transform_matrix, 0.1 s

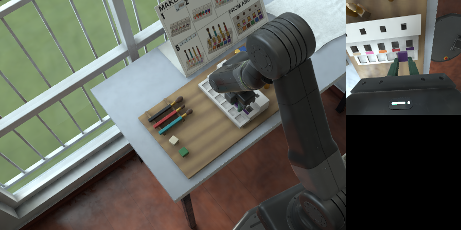R 494 10 84, 1 -1 -100, -98 -20 -1, 25. Base. Camera -56 379 1251, 46 -12 -88, -42 -90 -10
matrix: 0.196 -0.981 0.007 0.494 -0.981 -0.196 -0.006 0.010 0.007 -0.006 -1.000 0.084; gripper: 0.025
base: 0.000 0.000 0.000

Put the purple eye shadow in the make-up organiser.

matrix: 0.206 -0.978 0.002 0.469 -0.978 -0.206 -0.004 0.021 0.004 -0.001 -1.000 0.067; gripper: 0.000
